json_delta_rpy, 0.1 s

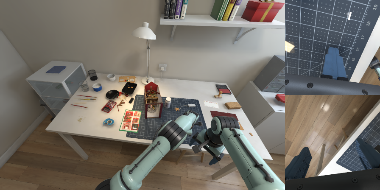R 357 70 246, 0 0 -100, 0 100 0, 94. L 496 224 15, 0 0 -100, -67 -74 0, 0. Camera 5 66 820, 44 58 -69, 80 -61 0

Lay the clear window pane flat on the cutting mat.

{"left": {"position": {"x": 10.0, "y": -5.6, "z": 0.5}, "rotation": {"roll": 0.1, "pitch": 0.2, "yaw": -0.3}}}
